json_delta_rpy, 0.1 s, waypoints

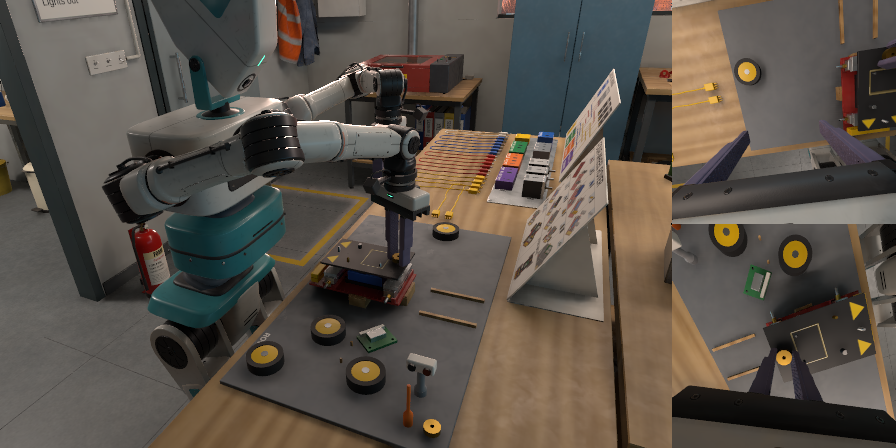R 447 57 115, 0 0 -100, -88 48 0, 26. L 339 294 176, 0 0 -100, -1 -100 0, 128. Base. Camera 732 -789 658, -41 79 -46, 90 43 -5

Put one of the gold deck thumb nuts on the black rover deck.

{"right": {"position": {"x": -0.7, "y": -0.3, "z": -0.7}, "rotation": {"roll": 0.0, "pitch": 0.0, "yaw": -39.4}, "grip": 0.00}, "left": {"position": {"x": 0.6, "y": -0.5, "z": -0.1}, "rotation": {"roll": -0.1, "pitch": 0.2, "yaw": 0.7}}, "base": {"forward": -0.1, "left": 0.0, "turn_left": 0.0}}
